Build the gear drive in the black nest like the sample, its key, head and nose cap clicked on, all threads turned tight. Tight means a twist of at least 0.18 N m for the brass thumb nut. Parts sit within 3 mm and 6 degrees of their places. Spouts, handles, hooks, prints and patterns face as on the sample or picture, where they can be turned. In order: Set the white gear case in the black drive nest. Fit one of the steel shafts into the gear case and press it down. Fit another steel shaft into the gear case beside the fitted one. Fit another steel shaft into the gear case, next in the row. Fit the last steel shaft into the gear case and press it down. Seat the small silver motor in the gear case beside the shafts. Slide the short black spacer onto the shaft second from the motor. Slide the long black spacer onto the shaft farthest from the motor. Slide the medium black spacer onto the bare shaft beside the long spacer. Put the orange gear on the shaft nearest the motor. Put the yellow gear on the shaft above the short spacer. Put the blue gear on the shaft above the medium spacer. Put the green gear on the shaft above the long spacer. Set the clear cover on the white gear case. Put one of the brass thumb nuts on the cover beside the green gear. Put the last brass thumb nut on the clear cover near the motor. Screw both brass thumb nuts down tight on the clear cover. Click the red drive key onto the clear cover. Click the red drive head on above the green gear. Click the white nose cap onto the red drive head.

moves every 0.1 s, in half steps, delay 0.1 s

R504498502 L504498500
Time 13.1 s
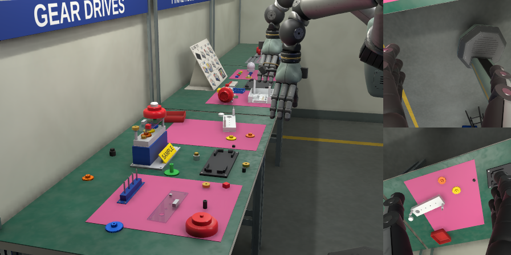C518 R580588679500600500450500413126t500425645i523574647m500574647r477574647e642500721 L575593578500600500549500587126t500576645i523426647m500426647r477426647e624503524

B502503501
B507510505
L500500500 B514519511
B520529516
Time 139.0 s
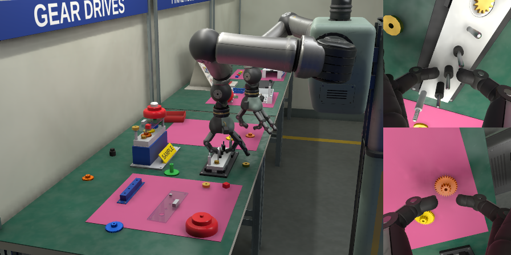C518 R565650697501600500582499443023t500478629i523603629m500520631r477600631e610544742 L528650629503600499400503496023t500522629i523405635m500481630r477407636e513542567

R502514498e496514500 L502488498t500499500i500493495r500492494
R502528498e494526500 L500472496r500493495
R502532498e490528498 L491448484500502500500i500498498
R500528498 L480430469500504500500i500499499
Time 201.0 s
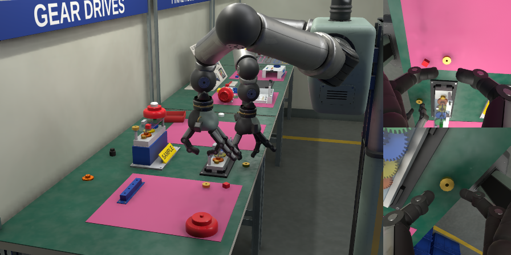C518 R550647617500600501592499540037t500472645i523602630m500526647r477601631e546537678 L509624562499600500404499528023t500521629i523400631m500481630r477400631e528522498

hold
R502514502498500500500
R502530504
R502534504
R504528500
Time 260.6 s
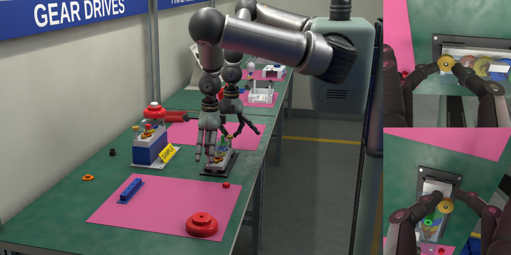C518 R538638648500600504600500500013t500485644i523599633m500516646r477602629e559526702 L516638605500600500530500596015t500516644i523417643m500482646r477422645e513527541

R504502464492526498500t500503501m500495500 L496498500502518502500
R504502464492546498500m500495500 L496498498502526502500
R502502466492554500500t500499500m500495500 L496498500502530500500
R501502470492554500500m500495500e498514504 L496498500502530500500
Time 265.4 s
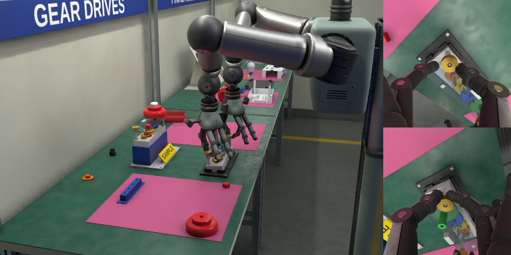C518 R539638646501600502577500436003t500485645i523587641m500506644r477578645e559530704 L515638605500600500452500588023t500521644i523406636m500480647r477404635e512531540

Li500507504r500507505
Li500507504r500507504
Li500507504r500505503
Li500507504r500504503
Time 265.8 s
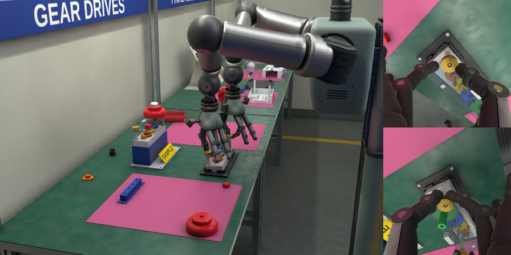C518 R539638646501600502577500436003t500485645i523587641m500506644r477578645e559530704 L515638605500600500452501588023t500521644i523414641m500480647r477413641e512531540

Li500507504r500506503
Lr500504502
Li500503501r500501500
Lr500502501
L502498500502508500500i500502500r500503501
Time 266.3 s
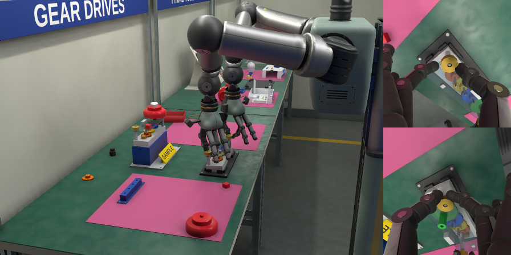C518 R539638646501600502577500436003t500485645i523587641m500506644r477578645e559530704 L515638605500600500452501588023t500521644i523421645m500480647r477416643e512531540

L502498498502532500500
L502498498502554500500r500503501
L502498500502562500500r500503501e502484506
L502498500504556500500m500528486
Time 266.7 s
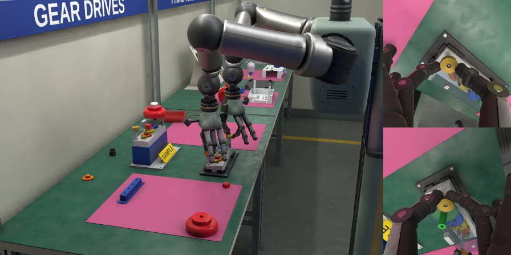C518 R539638646501600502577500436003t500485645i523587641m500506644r477578645e559530704 L515638605500600499478501598017t500520643i523422645m500485646r477420644e512529541

L500498498504534500500
L498498498502512500500m500527486
hold
hold
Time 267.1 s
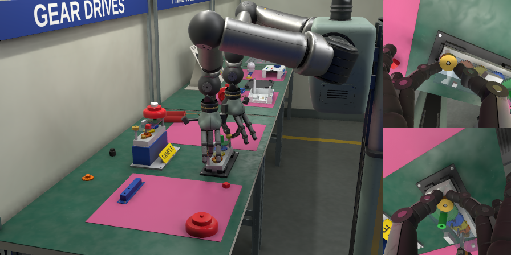C518 R539638646501600502577501436003t500485645i523587641m500506644r477578645e559530704 L516638605501600500498500600015t500519643i523422645m500486645r477422645e512529541

L498498500502498502500t500491496m500518492
L498498500502492502500t500498499m500504498
L498498502500468500500t500501500m500499500
L498498502500442500500
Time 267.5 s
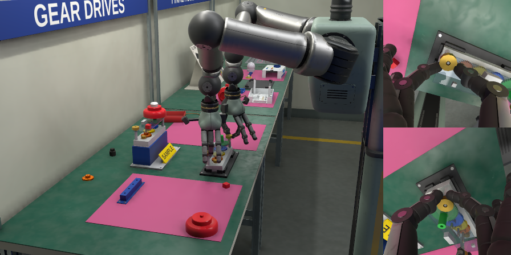C518 R539638646501600502577500436003t500485645i523587641m500506644r477578645e559530704 L516638605500600500492500600017t500519643i523422645m500485646r477422645e512529541

L498498500502426500500t500501500m500501500
L500498498502418500500t500502500m500502499e498512496
L502498500500416500500t500503500i500497499m500502498r500497499
L504498502500414500500t500502500
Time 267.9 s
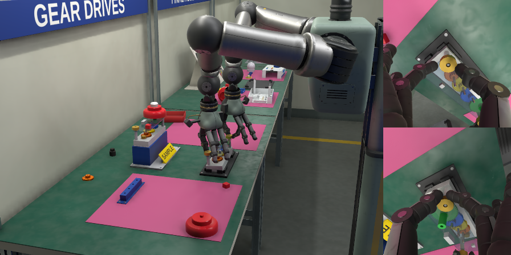C518 R539638646501600502577500436003t500485645i523587641m500506644r477578645e559530704 L515637605500600500440500580028t500522643i523422645m500477648r477422645e511532540

L508498506502412500500m500507497
L511498511504418500500m500508497
L511496519506448498500m500509497
Lt500499500
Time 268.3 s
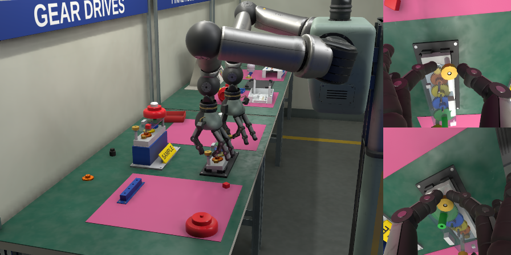C518 R539639646501600503577501436003t500484645i523587641m500506644r477578645e559530704 L514638602499600498405500532027t500524643i523420644m500479646r477419644e511535538

Lm500507498
L509496528506498500500
Lt500498500
hold
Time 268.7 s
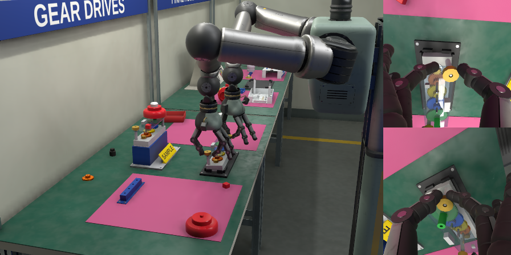C518 R539639646501600503576501436003t500484645i523587641m500506644r477578645e559530704 L514638602499600497404500529026t500524643i523420644m500481645r477419644e511535538

Lt500503501i500478485m500502500r500478485
L507496528508500500500m500503501
L507496528508502500500t500503501m500502501
L509496528508504500500m500503501
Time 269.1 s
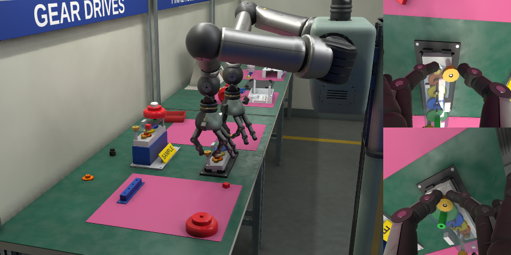C518 R539639646501600503576501436003t500484645i523587641m500506644r477578645e559530704 L514638602499600497405500530028t500526644i523402632m500481646r477401632e511535538

L509498528508506498500m500504500
L507498528508506498500m500505500
L507498526508508500500m500505500
L509498526508528500500e500494508
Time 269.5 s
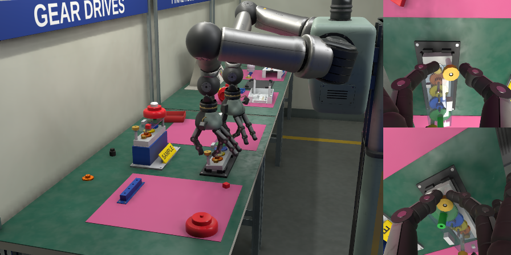C518 R539639646501600503576501436003t500484645i523587641m500506644r477578645e559530704 L514637602500600497407501536029t500527645i523398629m500481647r477397629e511535538

L509500524508548498500m500507499e503488512
L509500522506560498500m500508499e503488512
L507500518506562500500e500496506
L507500514506560498500m500510498e500496506
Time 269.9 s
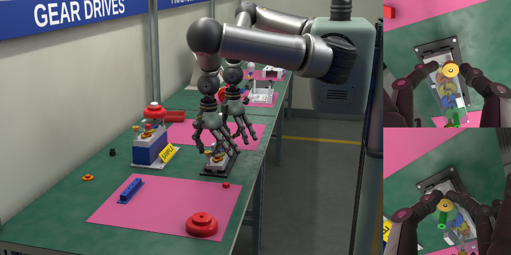C518 R539639646501600502577500436003t500484645i523587641m500506644r477578645e559530704 L515637604499600498426501567031t500528645i523398629m500479649r477397629e511532540

L506500510504558498500m500511498
L504500506504536500500t500497500i500500501m500512496r500501501
Lt500490497i500502502m500522491r500504504
Lt500483495i500505504m500532485r500506505
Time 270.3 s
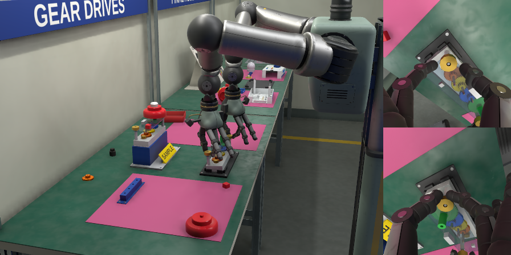C518 R539639646501600502577500436003t500485645i523587641m500506644r477578645e559530704 L515637605500600499452501588030t500526645i523397629m500478649r477398629e512531541

Lt500481493i500506505m500538480r500506505
Li500506505r500506505
Li500506505r500506505
Li500507505r500507505
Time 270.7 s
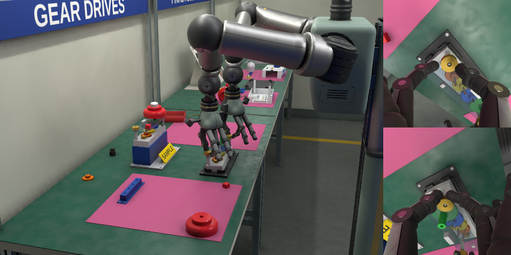C518 R539638646501600502577500436003t500485645i523587641m500506644r477578645e559530704 L515637605500600499452501588023t500521643i523404634m500480648r477404635e512531541

Li500507504
Li500507504
Li500507504r500504502
Li500507504r500505503
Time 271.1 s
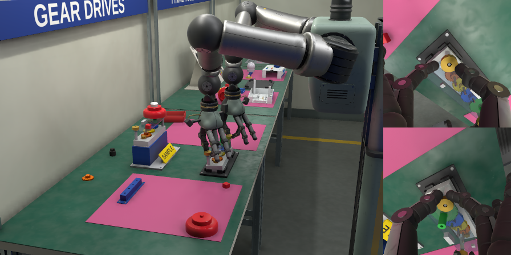C518 R539638646501600502577500436003t500485645i523587641m500506644r477578645e559530704 L515637605500600499452501588023t500521643i523413640m500480648r477411640e512531541

Li500507504r500505503
Li500507503r500505503
L500500502504502500500i500505502
L500500502504524500500r500502501
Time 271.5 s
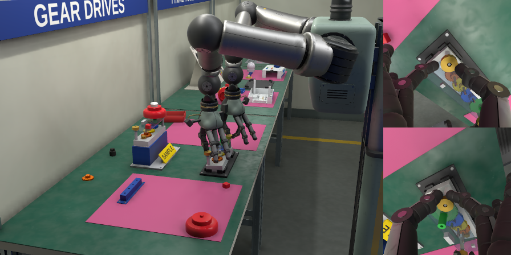C518 R539638646501600502577500436003t500485645i523587641m500506644r477578645e559530704 L515637605500600499453501588022t500521643i523421644m500480648r477417643e512531540

L502500502502548500500i500501501
L502500504502562500500r500501500
L502498504504562500500m500532482
L500498502504540500500r500501500
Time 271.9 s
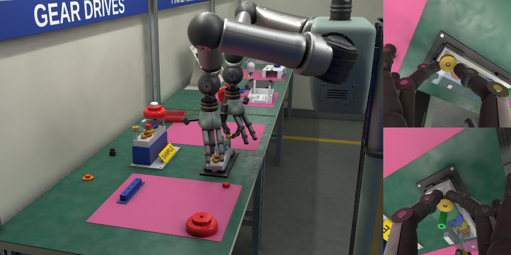C518 R539638646501600502577501436003t500485645i523587641m500505644r477578645e559530704 L516638605500600499492501600016t500518642i523422645m500485647r477419644e512529541

Lr500503501
L496498502502504500500
Lt500489496r500503501
hold
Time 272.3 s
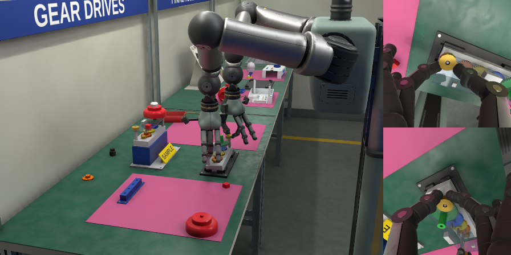C518 R539638646501600502577501436003t500485645i523587641m500505644r477578645e559530704 L516638605501600499498501600014t500518642i523422645m500485646r477421645e512529541

L498498502502504502500
L498498502502522502500
L496498502502542500500m500530484e504484510
L496496504504552500500
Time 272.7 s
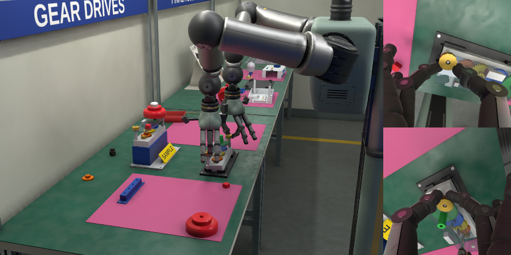C518 R539638646501600502577501436003t500484645i523587641m500505644r477578645e559530704 L516638605501600499514501599011t500516642i523422645m500487646r477423645e512527542

L494496504504554500500
L492496506502538502500
Lt500490496m500530484
Lm500529485
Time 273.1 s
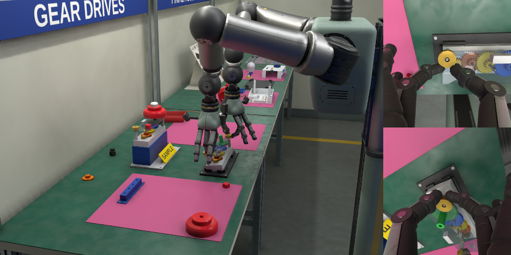C518 R539638646501600502576501436003t500484646i523587641m500504643r477578645e559530704 L516638604501600499538501592005t500513641i523422645m500490645r477423645e513526543

L492498508
L492498508504504500500t500490496m500529484
L492498508504526500500m500530484
L492498508504548502500
